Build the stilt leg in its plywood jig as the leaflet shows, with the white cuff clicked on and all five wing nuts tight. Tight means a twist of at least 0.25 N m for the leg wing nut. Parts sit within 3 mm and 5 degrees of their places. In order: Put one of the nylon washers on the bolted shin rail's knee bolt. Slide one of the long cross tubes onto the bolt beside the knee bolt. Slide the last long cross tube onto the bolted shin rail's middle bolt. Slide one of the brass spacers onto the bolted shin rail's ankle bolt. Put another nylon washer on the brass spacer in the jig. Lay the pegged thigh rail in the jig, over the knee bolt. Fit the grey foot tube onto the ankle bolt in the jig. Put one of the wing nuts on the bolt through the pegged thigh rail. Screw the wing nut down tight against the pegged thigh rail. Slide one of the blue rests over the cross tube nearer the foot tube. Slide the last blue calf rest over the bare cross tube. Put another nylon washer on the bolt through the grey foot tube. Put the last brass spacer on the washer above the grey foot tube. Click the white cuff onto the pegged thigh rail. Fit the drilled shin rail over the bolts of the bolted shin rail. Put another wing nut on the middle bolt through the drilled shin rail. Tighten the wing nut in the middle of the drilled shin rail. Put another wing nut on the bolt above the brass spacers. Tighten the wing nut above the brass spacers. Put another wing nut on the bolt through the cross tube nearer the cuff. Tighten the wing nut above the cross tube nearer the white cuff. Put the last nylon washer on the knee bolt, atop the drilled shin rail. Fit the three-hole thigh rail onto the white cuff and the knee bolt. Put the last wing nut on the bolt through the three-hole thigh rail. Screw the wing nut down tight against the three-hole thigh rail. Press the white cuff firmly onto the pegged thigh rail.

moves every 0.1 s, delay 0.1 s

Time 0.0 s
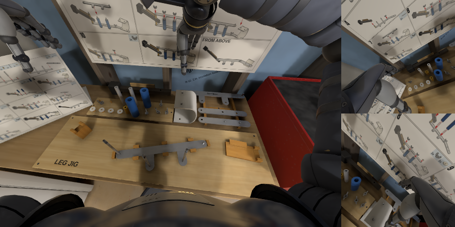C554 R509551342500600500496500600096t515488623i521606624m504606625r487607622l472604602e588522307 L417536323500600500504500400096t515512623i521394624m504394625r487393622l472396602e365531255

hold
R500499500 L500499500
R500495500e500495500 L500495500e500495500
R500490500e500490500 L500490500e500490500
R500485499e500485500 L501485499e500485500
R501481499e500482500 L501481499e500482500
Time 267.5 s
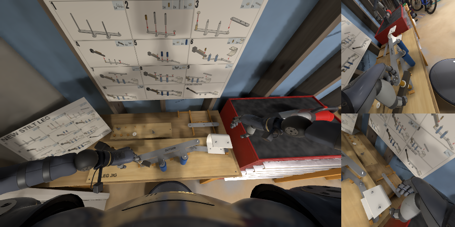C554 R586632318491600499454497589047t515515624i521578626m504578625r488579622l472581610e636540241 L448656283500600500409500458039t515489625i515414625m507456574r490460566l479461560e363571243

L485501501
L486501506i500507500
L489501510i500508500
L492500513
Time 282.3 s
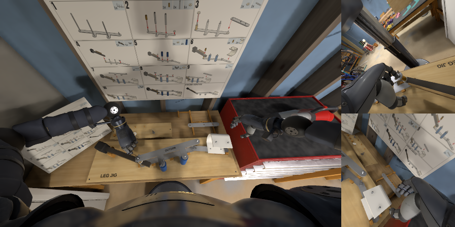C554 R586632318491600499454497589047t515515624i521578626m504578625r488579622l472581610e637540241 L443650306507600503454501589035t515488624i515418625m506457575r490460566l479461559e379577279

L465518538504474495500
L465519537504473495500
L465520537505473495500
L465520537506473496500
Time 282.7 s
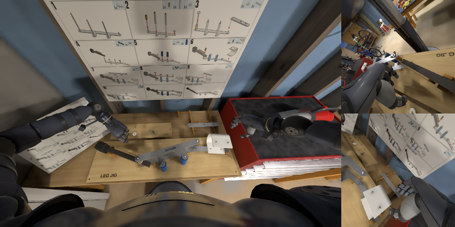C554 R586632318491600499454497589047t515515624i521578626m504578625r488579622l472581610e637540241 L428658322512599511424502564035t515488624i515418625m506457575r490460566l479461559e375578272

L466520536506473497500
L467521536506474497500
L468522535506476498500e507511503
L470522534506477499500
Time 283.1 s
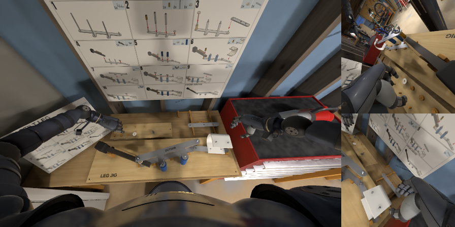C554 R586632318491600499454497589047t515515624i521578626m504578625r488579622l472581610e637540241 L413667339510597524405503530035t515488624i515418625m506457575r490460566l479461559e376583270

L473523532506480500500
L477526527505483500500
L485524519504487500500
L492522511503491500500
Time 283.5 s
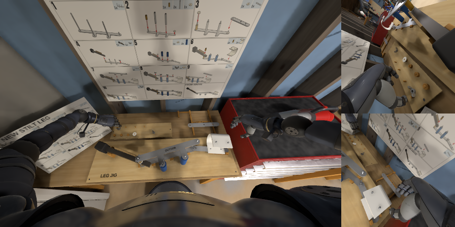C554 R586632318491600499454497589047t515515624i521578626m504578625r488579622l472581610e637540241 L400677352503595532400503502035t515488624i515418625m506457575r490460566l479461559e382589274

L497514505502495500500
hold
hold
L501500500
